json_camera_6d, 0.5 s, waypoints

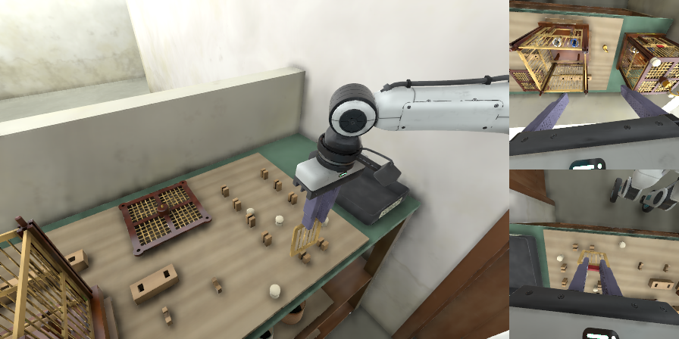R 130 107 516, -4 75 66, -86 31 -41, 27. L -461 128 93, -36 48 80, -70 43 -57, 128. Base. Head -25 37. Camera 588, 0 -80 -60
{"right": {"position": [0.130, 0.107, 0.516], "rotation": [0.511, 0.586, -0.629, -0.858, 0.312, -0.407], "gripper": 0.027}, "left": {"position": [-0.461, 0.128, 0.093], "rotation": [0.614, 0.768, -0.185, -0.704, 0.426, -0.568], "gripper": 0.128}, "base": [0.000, 0.000, 0.000], "head": [-0.434, 0.647]}

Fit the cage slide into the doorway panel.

{"right": {"position": [0.079, 0.115, 0.481], "rotation": [0.421, 0.615, -0.667, -0.906, 0.255, -0.337], "gripper": 0.000}, "left": {"position": [-0.461, 0.128, 0.094], "rotation": [0.614, 0.768, -0.185, -0.704, 0.427, -0.567], "gripper": 0.128}, "base": [0.000, 0.000, 0.000], "head": [-0.434, 0.647]}
